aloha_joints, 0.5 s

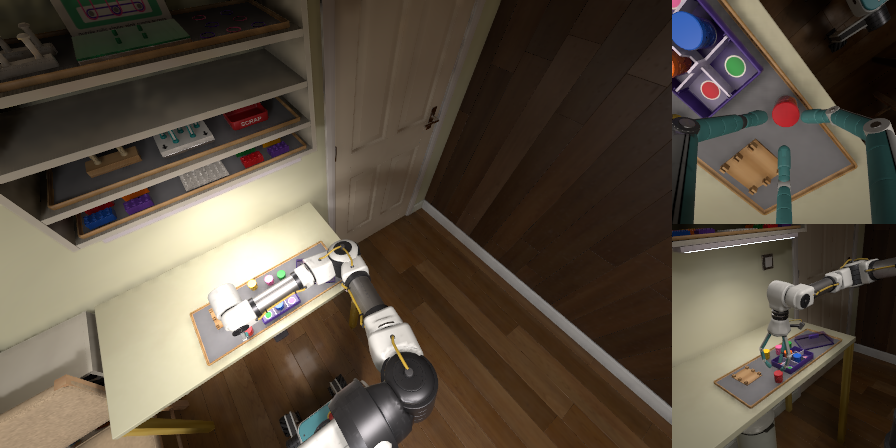R joints 75 18 -92 112 68 -87 -19, 488 84 84, 9 6 -99, -38 92 2, 44, tips 0 -28 199, 25 14 199, -24 14 199. Torso joints 415. Camera 49 -44 1113, 51 -32 -80, -54 -84 0
[1.305, 0.319, -1.600, 1.949, 1.186, -1.513, -0.323, 0.25, 0.000, -0.028, 0.199, 0.025, 0.014, 0.199, -0.024, 0.014, 0.199, 0.415]

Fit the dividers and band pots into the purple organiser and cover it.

[1.266, 0.316, -1.649, 1.916, 1.131, -1.458, -0.340, 0.20, 0.000, -0.024, 0.199, 0.021, 0.012, 0.199, -0.020, 0.012, 0.199, 0.414]
